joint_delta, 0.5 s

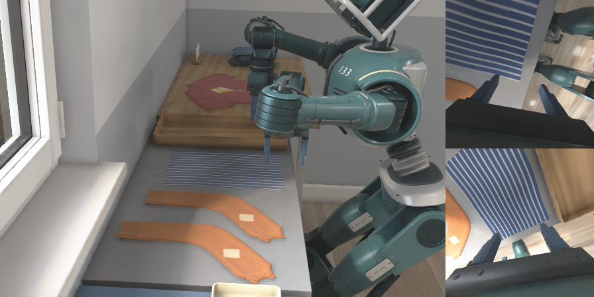R joints 102 22 -81 114 -74 97 -72, 337 -27 928, 0 0 -100, -24 -97 0, 83. L joints 100 37 -94 139 96 -85 13, 265 100 840, 1 -1 -100, -100 -1 -1, 83. Torso joints 253. Base. Camera 373 1614 1461, 3 -93 -37, -100 -5 3

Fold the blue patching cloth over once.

R481639433677462432935457 L493499493500488504501457 B500500500
